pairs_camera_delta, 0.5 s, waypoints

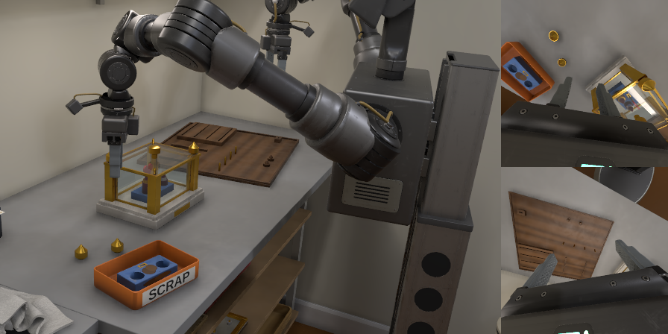R 66 -254 1670, -8 94 34, 22 35 -91, 110. L -284 0 1254, -9 93 35, -11 -36 93, 46. Base. Camera 1423, 8 -93 -35

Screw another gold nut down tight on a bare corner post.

R: position x=+0 y=+0 z=+0 | L: position x=+11 y=+90 z=-27 rotation rx=+3.1 ry=-34.3 rz=-12.7 | base forward=+0 left=+0 turn_left=+0.0
